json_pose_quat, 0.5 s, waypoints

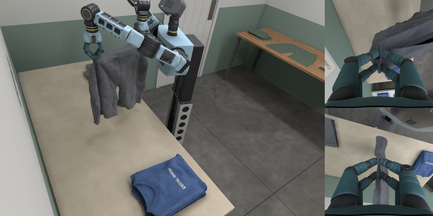R 260 22 560, 1 -1 -100, -50 87 -1, 0, tips 18 -9 128, 19 7 127, -19 7 128, -19 -8 128. L 542 183 562, 0 0 -100, -100 -9 0, 0, tips 19 9 128, 19 -6 127, -19 -8 128, -19 7 128. Base. Camera 579 1299 1148, -29 -71 -64, -95 29 12
{"right": {"position": [0.260, 0.022, 0.560], "rotation": [0.004, -0.258, 0.966, -0.004], "gripper": 0.000, "thumb": [0.018, -0.009, 0.128], "index": [0.019, 0.007, 0.127], "middle": [-0.019, 0.007, 0.128], "ring": [-0.019, -0.008, 0.128]}, "left": {"position": [0.542, 0.183, 0.562], "rotation": [0.000, -0.738, 0.675, -0.001], "gripper": 0.000, "thumb": [0.019, 0.009, 0.128], "index": [0.019, -0.006, 0.127], "middle": [-0.019, -0.008, 0.128], "ring": [-0.019, 0.007, 0.128]}, "base": [0.000, 0.000, 0.000]}

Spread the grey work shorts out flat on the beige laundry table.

{"right": {"rotation": [0.004, -0.259, 0.966, -0.004], "thumb": [0.018, 0.016, 0.112], "index": [0.019, -0.027, 0.099], "middle": [-0.019, -0.029, 0.098], "ring": [-0.019, 0.029, 0.098]}, "left": {"position": [0.543, 0.184, 0.562], "rotation": [0.002, -0.737, 0.675, -0.002], "thumb": [0.018, -0.017, 0.112], "index": [0.019, 0.028, 0.100], "middle": [-0.019, 0.028, 0.099], "ring": [-0.019, -0.029, 0.099]}, "base": [-0.039, 0.141, -0.080]}
